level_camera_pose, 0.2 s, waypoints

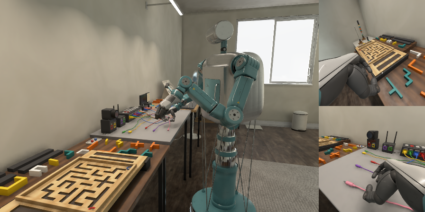R 63 394 1515, -5 78 -63, -100 0 8, 13, tips 18 27 106, 18 67 108, 6 44 74. L -4 246 1009, -38 91 18, 43 0 90, 10, tips 17 -29 106, 17 -65 108, 7 -44 74. Base. Camera 436, 0 18 98, 100 0 0
R516599629495578437400500508013t500500500i500500500m500500500 L499562502462591518543500590010t500500500i500500500m500500500 B500500500

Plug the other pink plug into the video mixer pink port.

R516600625495578437400500508013i500500499m500500499 Lt500499500
